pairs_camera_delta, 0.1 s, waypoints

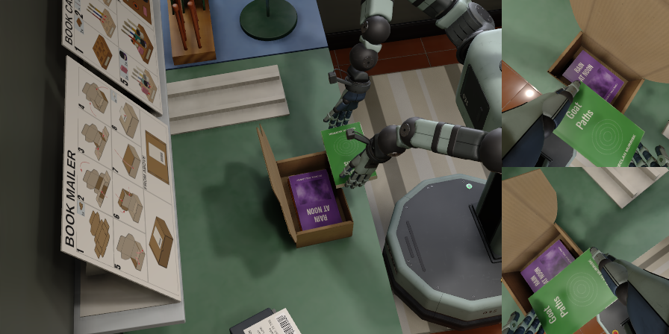R 244 -90 1803, 2 100 -6, -25 6 97, 25, tips 47 87 63, 22 121 81, 4 129 86, -15 122 82. L 256 -37 1771, -26 -38 89, 9 -92 -37, 25, tips 46 -87 63, 22 -121 81, 4 -128 86, -15 -122 82. Base. Camera 1653, -7 -55 -83

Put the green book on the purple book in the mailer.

R: position x=+3 y=+8 z=-8 rotation rx=-3.1 ry=-0.5 rz=-1.0 grip=-15 thumb thumb_x=+0 thumb_y=+0 thumb_z=+0 index index_x=-1 index_y=-9 index_z=+8 middle middle_x=+0 middle_y=-10 middle_z=+9 ring ring_x=+1 ring_y=-11 ring_z=+10 | L: position x=-2 y=-13 z=+4 rotation rx=+2.8 ry=+0.0 rz=+1.1 grip=-14 thumb thumb_x=+0 thumb_y=+0 thumb_z=+0 index index_x=-2 index_y=+12 index_z=+12 middle middle_x=+1 middle_y=+7 middle_z=+7 ring ring_x=+1 ring_y=+8 ring_z=+8 | base forward=-19 left=+30 turn_left=+1.4
